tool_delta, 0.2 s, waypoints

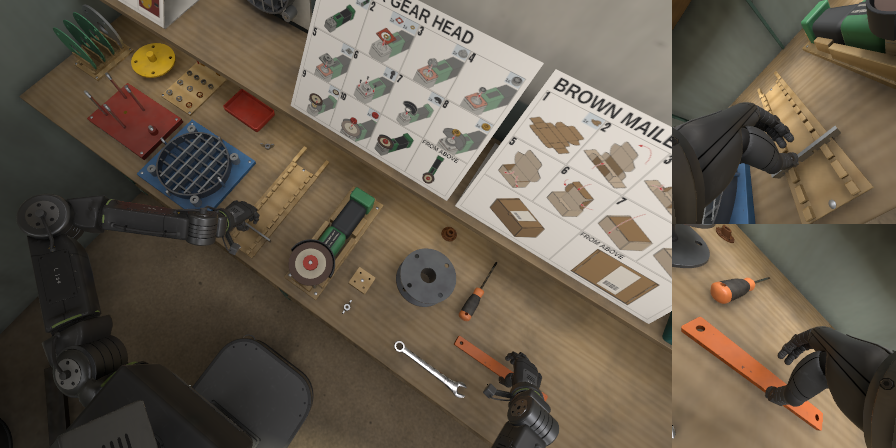R 446 966 -36, 0 100 0, 57 0 82, 40, tips 12 13 104, 20 66 105, 6 66 105, -8 34 55, -18 33 50. L -227 950 345, 0 100 1, -58 1 -82, 14, tips 13 -26 105, 20 -53 106, 5 -53 105, -8 -34 55, -18 -33 50. Base. Camera 1013, 2 94 34, 100 -2 0

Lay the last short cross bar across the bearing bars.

R499499523500500501499i499500500m500500500r500500499l500500500 L501499523498500500501t500501500i500499500m500500500r500500500l501501501 B500500500
